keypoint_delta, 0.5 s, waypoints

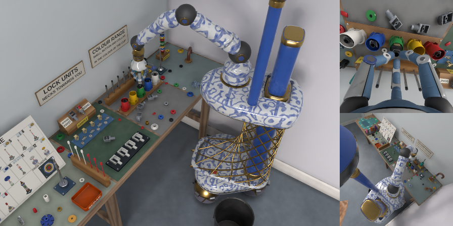R -172 1245 1463, -2 100 0, -82 -1 -57, 11, tips 0 -13 146, 14 8 146, -10 6 147. Base. Camera 1376, 0 72 69, 100 0 0

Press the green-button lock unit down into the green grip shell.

R500500500491500494509500506t500509500i493495500m507496500 B500500500
